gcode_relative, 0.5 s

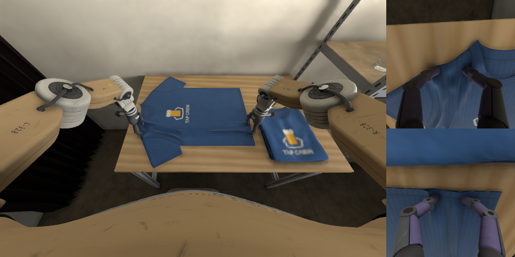R 490 -323 16, 0 0 -100, -100 1 0, 44, tips 0 -31 146, 0 30 146. L 491 301 16, 0 0 -100, 100 -1 0, 45, tips 0 31 146, 0 -30 146. Base. Head 0 57. Camera 86 0 646, 54 0 -84, 0 -100 0

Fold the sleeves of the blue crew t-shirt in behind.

T1 G91 G1 X1.0 Y-0.1 Z-0.7 A0.0 B0.0 C0.0 S0.0
T1 M100 (thumb) 0.0 23.5 -6.0
T1 M100 (index) 0.0 -30.5 -7.7
T2 G91 G1 X1.0 Y-0.1 Z-0.6 A0.0 B0.0 C0.0 S0.0
T2 M100 (thumb) 0.0 -25.0 -5.5
T2 M100 (index) 0.0 31.3 -7.8
